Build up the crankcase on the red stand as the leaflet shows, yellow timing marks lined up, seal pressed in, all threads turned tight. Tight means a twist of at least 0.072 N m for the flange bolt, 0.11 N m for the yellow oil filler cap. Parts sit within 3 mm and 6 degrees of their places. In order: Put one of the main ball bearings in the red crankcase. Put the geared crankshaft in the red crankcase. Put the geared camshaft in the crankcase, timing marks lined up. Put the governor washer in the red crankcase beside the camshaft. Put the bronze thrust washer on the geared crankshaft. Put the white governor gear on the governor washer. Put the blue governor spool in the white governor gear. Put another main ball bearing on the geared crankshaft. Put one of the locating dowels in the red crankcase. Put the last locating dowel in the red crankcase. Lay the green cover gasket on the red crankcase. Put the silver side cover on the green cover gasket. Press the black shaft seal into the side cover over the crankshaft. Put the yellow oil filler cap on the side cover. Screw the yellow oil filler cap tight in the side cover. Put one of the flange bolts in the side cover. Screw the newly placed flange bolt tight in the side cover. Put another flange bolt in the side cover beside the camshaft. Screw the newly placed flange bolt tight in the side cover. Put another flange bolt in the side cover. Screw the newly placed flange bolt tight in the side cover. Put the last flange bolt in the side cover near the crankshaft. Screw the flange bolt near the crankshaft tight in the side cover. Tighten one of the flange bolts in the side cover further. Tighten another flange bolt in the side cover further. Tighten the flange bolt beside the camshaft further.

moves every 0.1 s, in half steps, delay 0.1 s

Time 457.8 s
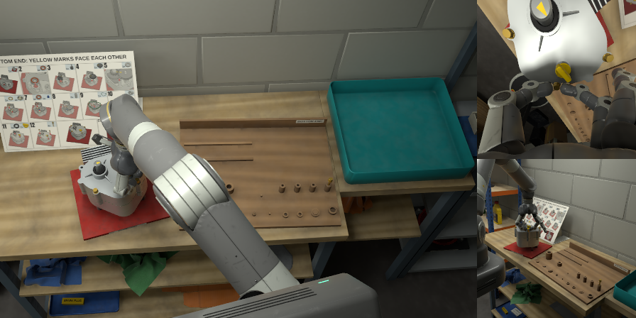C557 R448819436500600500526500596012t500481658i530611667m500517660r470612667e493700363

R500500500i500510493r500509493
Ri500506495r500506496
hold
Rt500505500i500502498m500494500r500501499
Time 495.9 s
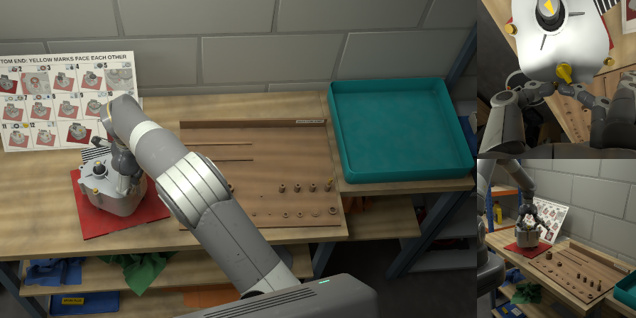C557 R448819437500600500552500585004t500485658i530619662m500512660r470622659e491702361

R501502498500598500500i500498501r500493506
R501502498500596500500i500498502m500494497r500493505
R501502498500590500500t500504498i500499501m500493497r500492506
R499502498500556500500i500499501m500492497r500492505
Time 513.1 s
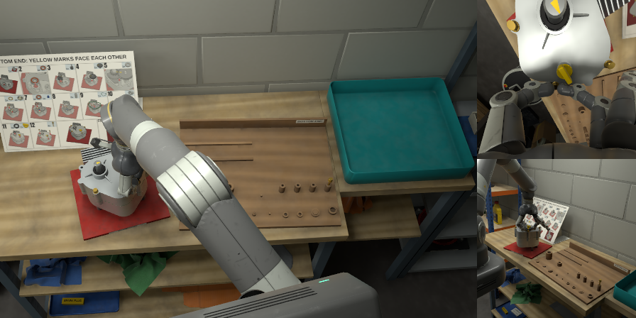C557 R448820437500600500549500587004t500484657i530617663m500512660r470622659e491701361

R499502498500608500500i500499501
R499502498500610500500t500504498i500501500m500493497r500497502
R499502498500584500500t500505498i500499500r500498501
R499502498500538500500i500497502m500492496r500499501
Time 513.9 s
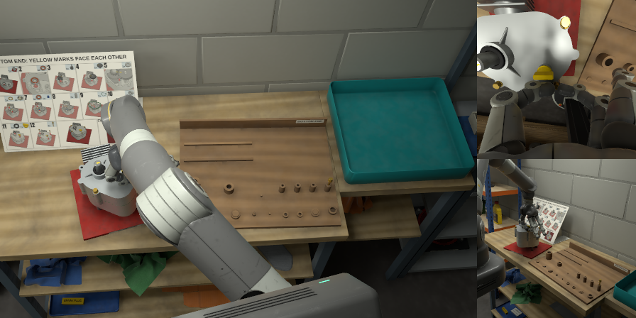C557 R449819437500600500597500524004t500485658i530605672m500512660r470604673e484704356

R499500498500490500500t500500501i500506497m500499500
R499500498500466500500t500498500m500501500r500505497
R498500499500430500500t500497500m500503500
R498500499500406500500t500496500m500504500
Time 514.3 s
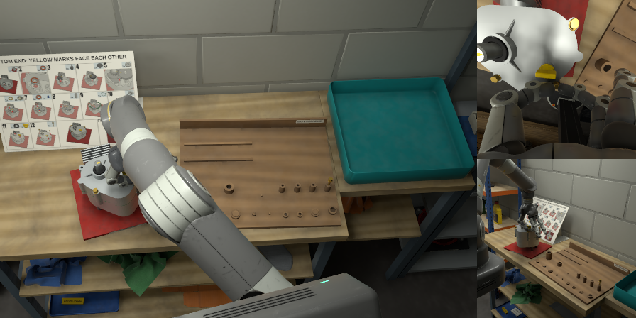C557 R448819436500600500586500550007t500484658i530611668m500514660r470607671e487703358

R498500501500398500500
R500500500500398500500i500501499r500502498
R502500501500400500500i500507494r500509494
R502500501500424500500i500509493r500507495
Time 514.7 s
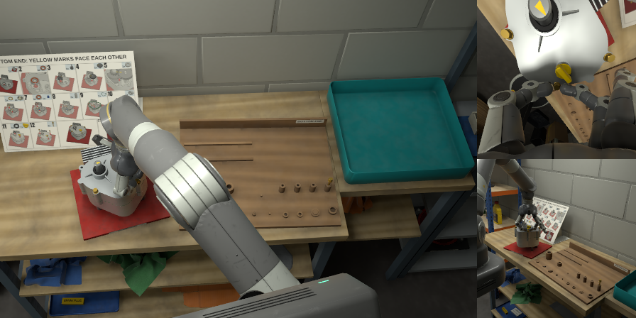C557 R448820436500600501525500597012t500481658i530612667m500516660r470608670e493701363

R500500500500466500500i500511492r500514489
R498500499500492500500i500508494r500509492
Rr500509492
Ri500502498r500508493
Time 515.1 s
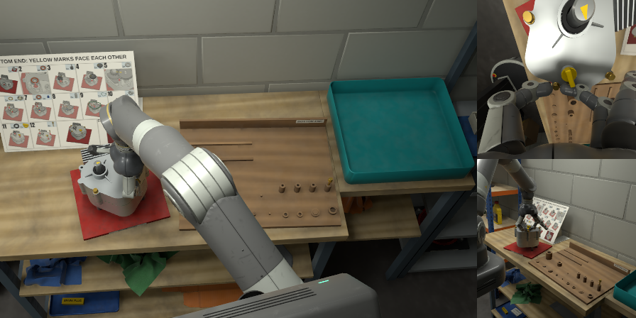C557 R448820436500600501509499600012t500481658i530623658m500517660r470618663e494700364

R502500501500504500500t500505500m500495500r500507494
R502500501500506500500i500501499
R500500500500506500500t500505500m500495500
R500500500500508500500t500499500m500495500
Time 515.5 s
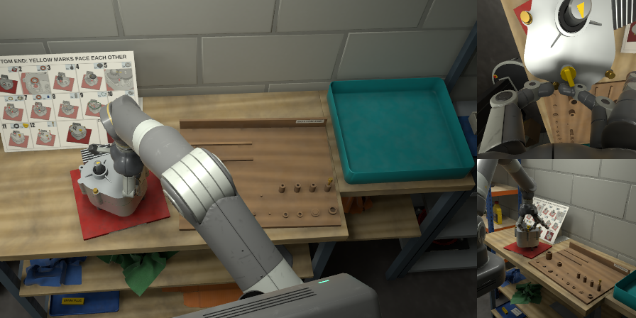C557 R448820436500600501513499599005t500485658i530624657m500513661r470624658e494700364

R500500500500530500500t500500499m500497498
R500502500498568499500t500502497i500495504m500495496r500498502
R501502498500592500500t500503498i500493506r500495504
R501500498500598500500i500492506m500495498r500494505e468510473
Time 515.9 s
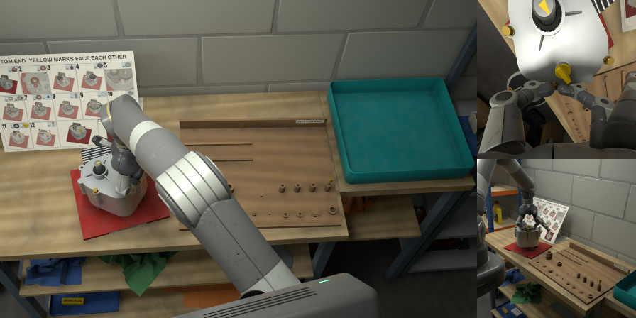C557 R448820437500600500555500583004t500484657i530621660m500512660r470622660e490702361

R501500498499600502500t500504499i500492506m500494498r500494504
R499502498500600500500i500492506m500493497r500492506
R499502498500576500500t500504498i500492505m500492496r500492506
R499502498500536500500i500492505m500491496r500492505
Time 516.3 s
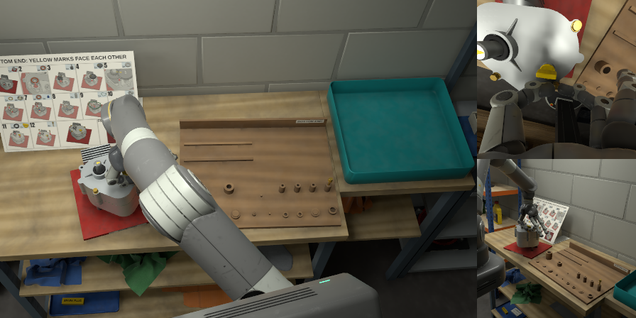C557 R449819437500600500596500528004t500485658i530611668m500512660r470613666e484704357

Rt500505497i500492505r500492505
Ri500492505m500490495r500492505
Ri500492505m500491495r500492505
R499502498500494500500t500502499i500498501m500495498r500498501
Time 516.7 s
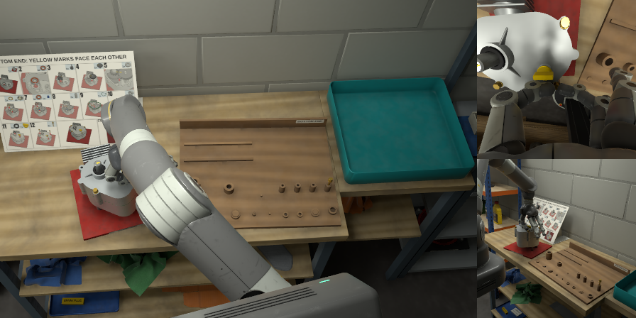C557 R449819437500600500597500524004t500485658i530601674m500512660r470603673e484704356

R499500498500490500500t500499500i500505497m500499500r500505497
R499500498500466500500t500498500m500501500r500506496
R499500498500428500500t500497500m500503500
R498500499500404500500t500497500m500503500
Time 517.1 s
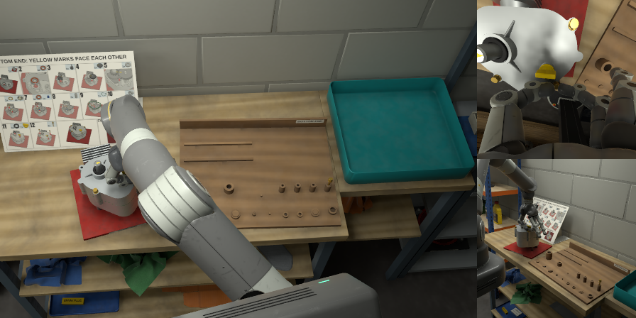C557 R448819436500600500586500550007t500484658i530605671m500514660r470607670e486703358

R499500502500398500500m500502500
R499500502500400500500m500502500
R500500500500400500500i500509494r500508495
R500500500500422500500i500514490r500512492
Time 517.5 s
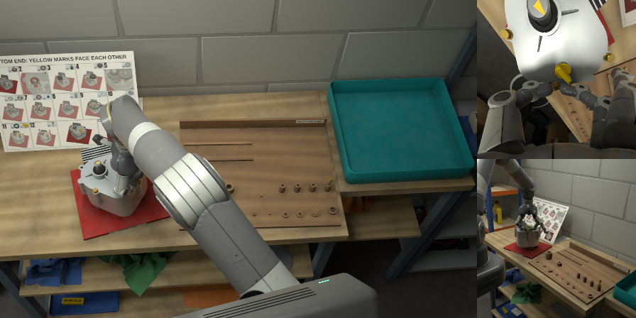C557 R448820436500600500525500597011t500482658i530607670m500516660r470609668e493701363

R502500501500464500500i500514490r500513491
R500500500i500510492r500508493
Ri500506495r500505496
Rr500503497
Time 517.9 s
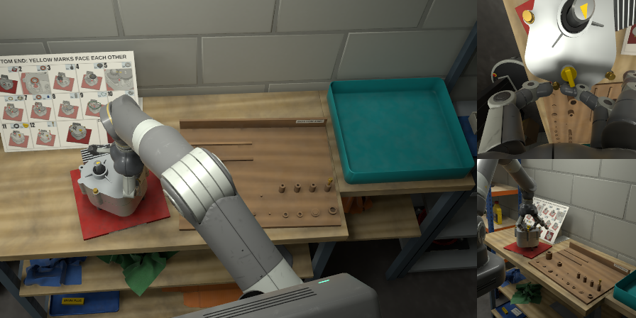C557 R448820436500600500509500600012t500482658i530622659m500517660r470622659e494701364

R502500501500502500500t500505501i500502498m500495500r500502498
R500500500500504500500
R500500500500506500500t500505500i500501499m500495500r500503497
R500500500500508500500t500499500m500495500
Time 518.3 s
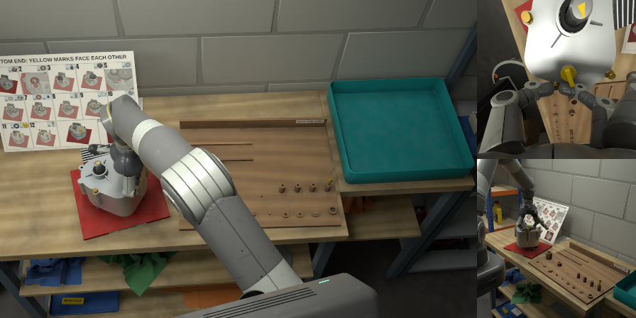C557 R448820436500600500512500599005t500485659i530624657m500513661r470620661e494701364

R500500500500530500500t500501498i500500501m500497498r500504496
R502502501500568500500t500503497i500496504m500495496r500501499
R502502499500594500500t500503498i500493506r500499501
R501502498500600500500t500504499i500493506m500495498r500499501
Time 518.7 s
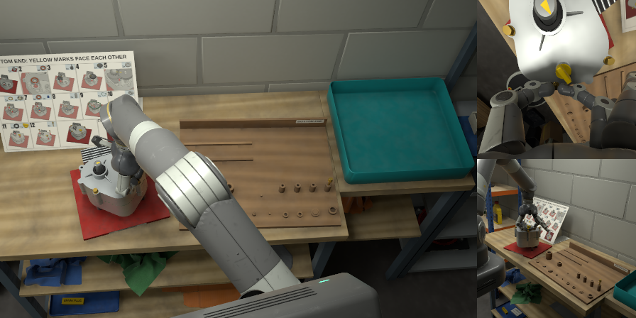C557 R448820437500600500555500584004t500485658i530621660m500512660r470618663e490702361

R501500498500600500500i500493506m500494498r500498501
R501502498500600500500t500504498i500492506m500493497r500497502
R499502498500576500500i500494504m500492496r500496503
R499502498500534500500t500505497i500496503r500492505
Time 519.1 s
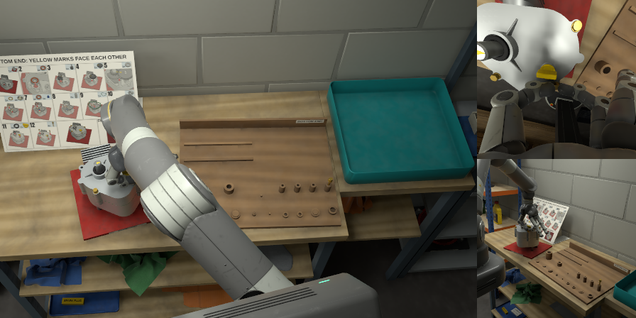C557 R448819437500600500596500528004t500485658i530612667m500513660r470615665e485704357

R499502498500508500500i500494504m500490495r500492505
Ri500493504r500492505
Ri500496502r500492505
R499502498500494500500t500503499i500501499m500495498r500497502
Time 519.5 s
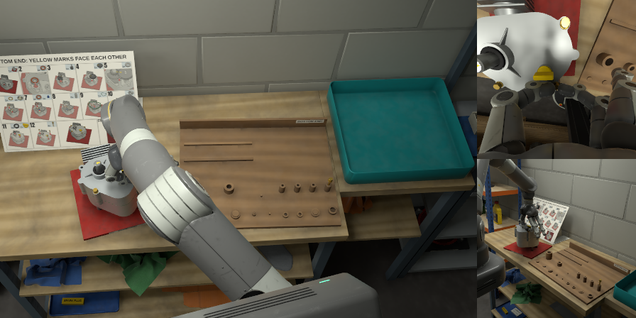C557 R449819437500600500597500524004t500486658i530605671m500512660r470605671e485704357

R499500498500488500500t500500501i500504498m500499500r500504497
R499500498500466500500t500498500m500501500e504498501
R499500498500430500500t500497500i500502499m500503500
R498500499500406500500t500496500m500504500r500502499
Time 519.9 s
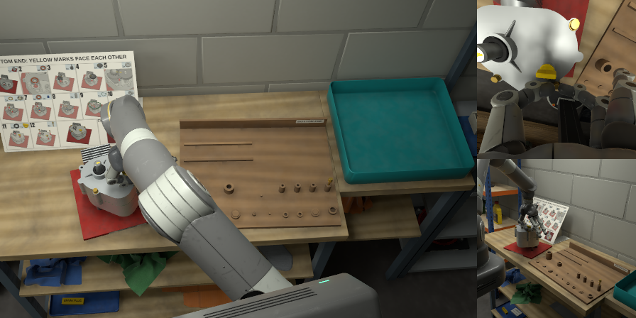C557 R448819436500600500586500551007t500484658i530609669m500514660r470608669e486703358

R499500502500398500500
R499500502500400500500
R500500500500400500500i500507495r500507495
R500500500500422500500i500511492r500511492
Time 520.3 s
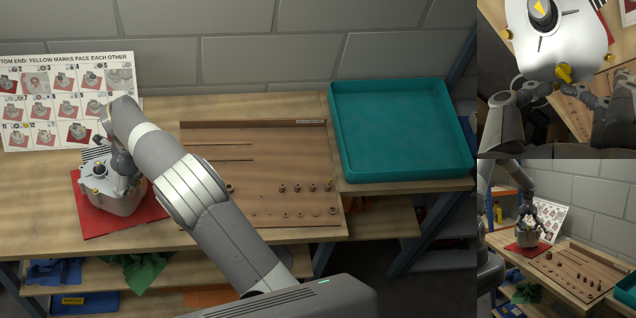C557 R448820436500600500525500597012t500482658i530611668m500517660r470611668e493701363

R501500502500464500500r500512491
Ri500506494r500508493
Ri500505496r500505496
R501500498i500505496
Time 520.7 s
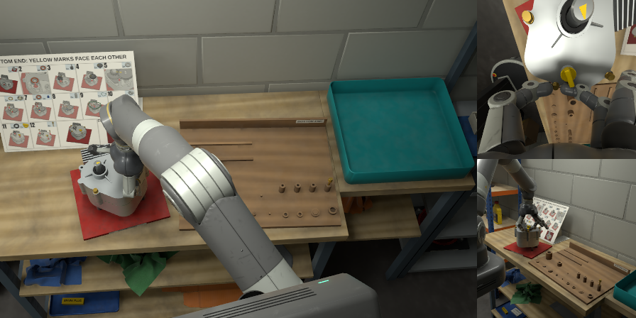C557 R448820437500600500509500600012t500481658i530619662m500517660r470623658e494701364

Rt500505500i500506494m500495500r500502499
R500500500500500500500i500504496
R500500500500502500500t500505500m500494500
R500500500500506500500t500500499m500494499
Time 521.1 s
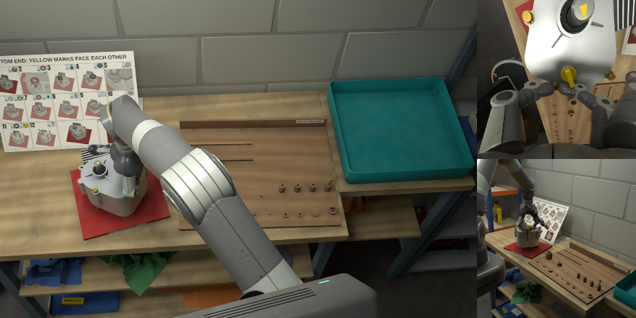C557 R448820436500600500510500599005t500485659i530624657m500513661r470623658e494701364

R502500501500530500500t500501498m500497498r500501499
R502502501500568500500t500503497i500496504m500495496r500499501
R501502498500594500500t500503498i500494505m500496497r500497503
R501500498500602500500i500493506m500495498r500496503
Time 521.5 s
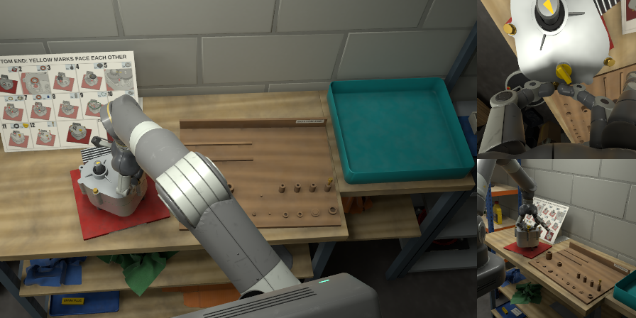C557 R448820437500600500553500585004t500485658i530621660m500512660r470621660e490702361

R501500498500602500500t500504499i500493505r500495504
R499502498500602500500t500504498i500492506m500493497r500494505
R499502498500578500500i500492506r500492506
R499502498500536500500t500505498i500492505m500491496
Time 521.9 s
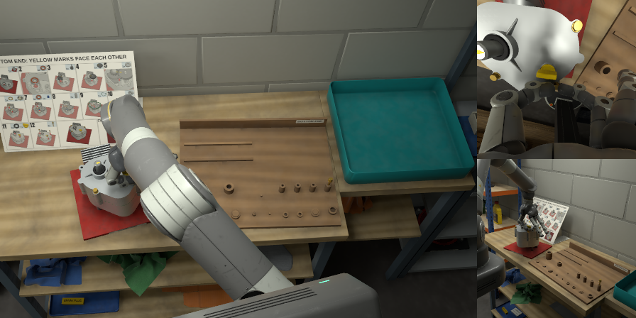C557 R449820437500600500596500528004t500485658i530612667m500512660r470614666e485704357

R499502498500508500500t500505497i500492505m500491495
Ri500493504r500495503
Ri500492504r500494504
R499500498500494500500t500502499i500498501m500495498r500498501
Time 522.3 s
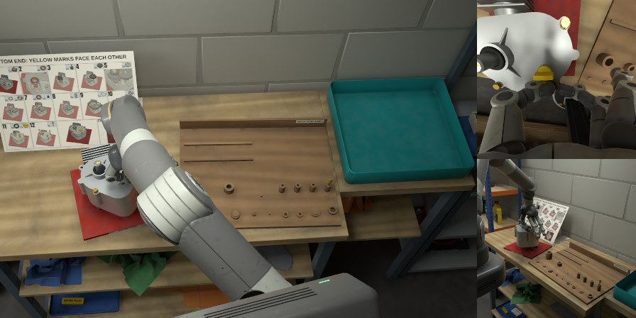C557 R449820437500600500597500524004t500485658i530602673m500512660r470607670e485704357

R499500498500490500500t500500501i500504498m500499500r500503498
R499500498500466500500t500498500m500501500
R497500497500428500500t500497500m500503500
R498500499500406500500t500496500m500504500
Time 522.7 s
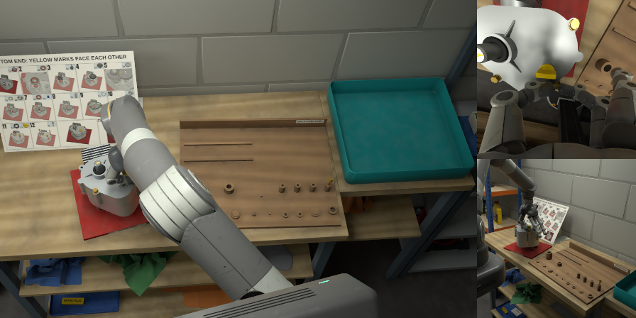C557 R448820436500600500586500551007t500484658i530606671m500514660r470610669e487703358

R499500502500400500500
R499500502500398500500i500503498r500502498
R500500500500398500500i500510493r500508494
R500500500500424500500i500514490r500511492
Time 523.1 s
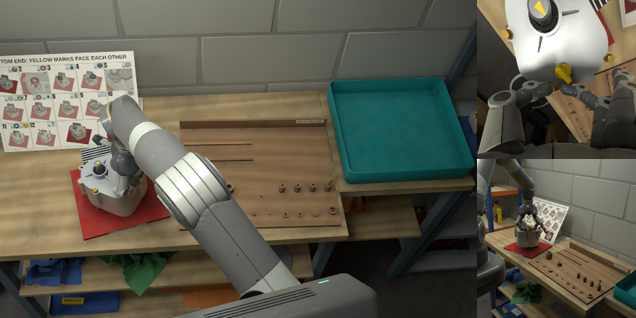C557 R448820436500600500525500597012t500481658i530610669m500517660r470612667e493701363

R502500501500466500500i500513490r500510492
Ri500509493r500507494
R500500500500500500500
Ri500502498r500505496
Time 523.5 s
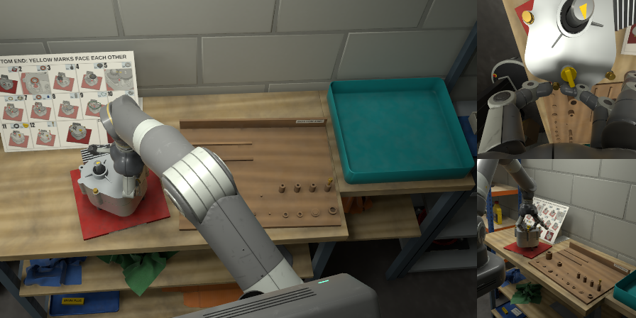C557 R448820436500600500510500600012t500481658i530624658m500517660r470620661e494700365

R500500500500502500500t500505500i500501499m500494500
R500500500500506500500
R502500501500508500500t500505500m500494500
R502500501500510500500t500499499m500499499
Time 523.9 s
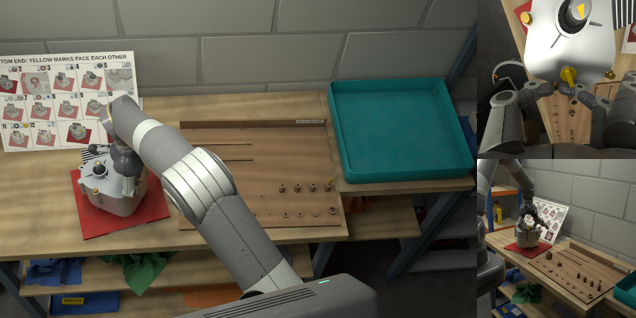C557 R448820436500600500513500599005t500484659i530623659m500513661r470624657e494701364

R502500501500530500500t500501498i500501499m500496497r500499501e486504490
R500502500500568500500t500502498i500498501m500495497r500496504
R501500498500592500500i500496503r500494505
R499500498500598500500t500503498i500497503r500494505
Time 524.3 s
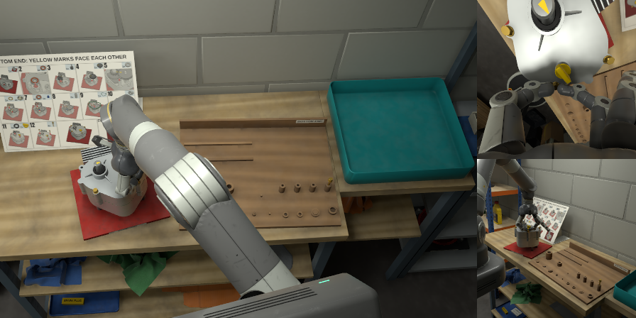C557 R448820437500600500555500583004t500484658i530617664m500512660r470621660e490702361

R499502498500600500500t500504498i500498501m500494497r500494505
R499502498500600500500i500498501m500493497r500492506
R499502498500576500500t500504498i500495503m500492496
R499502498500534500500t500505498i500492505r500494504
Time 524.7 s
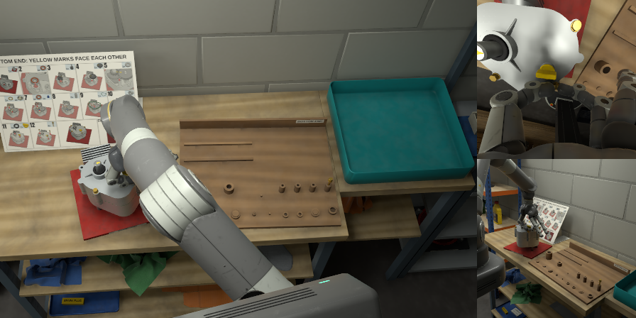C557 R449820437500600500596500527004t500485657i530613666m500512660r470612667e485704357

Ri500492505m500491496r500493504
Ri500492505r500493505
Rt500504498i500492505m500491496r500492505
R498502499500496500500t500501499i500505497m500496498r500505497
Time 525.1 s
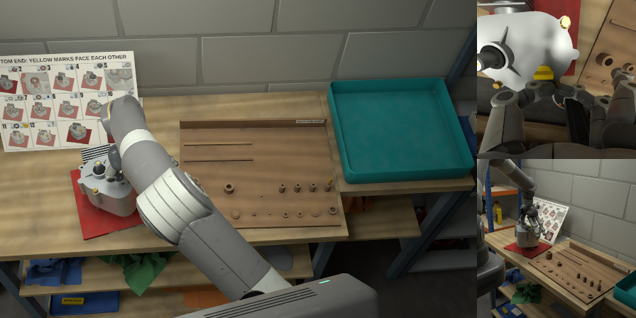C557 R449819436500600500597500524002t500486657i530603672m500511660r470605672e484704356

R498502499500490500500t500499500i500512492m500501500r500509494
R498498499500488500500t500498500m500502500r500509493
R498488499500492500500t500496500m500504500r500506495
R498486499500496500500t500495500m500505500
